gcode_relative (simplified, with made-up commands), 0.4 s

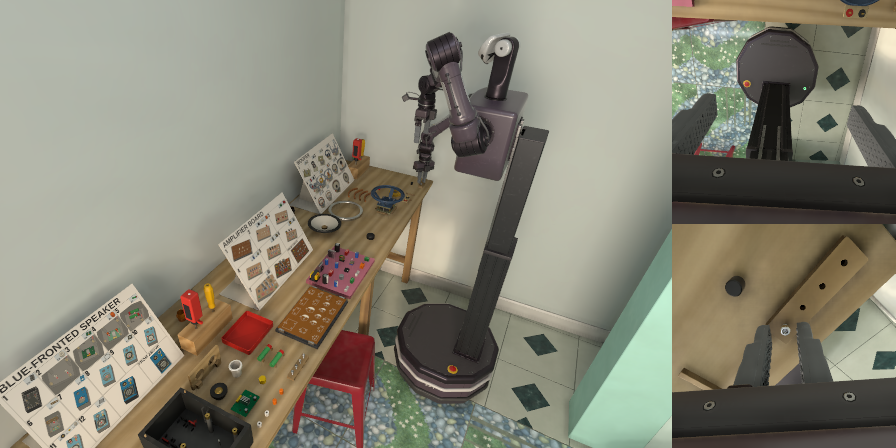R 406 -514 841, 0 0 -100, -68 -73 0, 21. L 308 -21 1310, 0 0 -100, 0 -100 0, 110. Base. Camera -138 1579 1964, 38 -73 -57, -88 -48 3

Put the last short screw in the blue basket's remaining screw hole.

T1 G91 G1 X-0.6 Y0.5 Z-9.3 A0.0 B0.0 C0.0 S20.6
T2 G91 G1 X-0.7 Y0.2 Z0.2
